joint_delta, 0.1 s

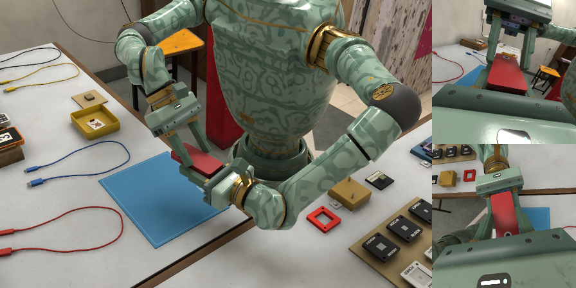R joints 100 -6 -70 62 -108 84 -55, 553 193 146, -8 64 -77, 99 10 -2, 47. L joints -58 128 36 91 16 75 -156, 553 185 115, 11 -99 1, -99 -11 2, 48. Torso joints 184. Base. Camera 1046 725 717, -58 -56 -60, -71 70 3

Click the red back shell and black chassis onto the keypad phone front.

R498503502504501497503490 L497499499501499497497490 B500500500
